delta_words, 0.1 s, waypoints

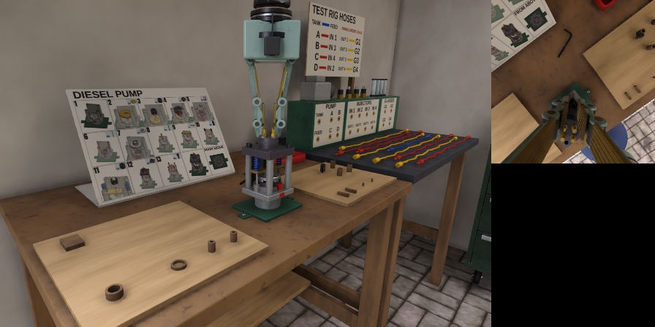R 55 121 727, 0 100 0, 100 0 -1, 19. Camera 283, 0 26 97, 100 -1 0

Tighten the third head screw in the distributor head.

R right 1 near 3 tipaway 0
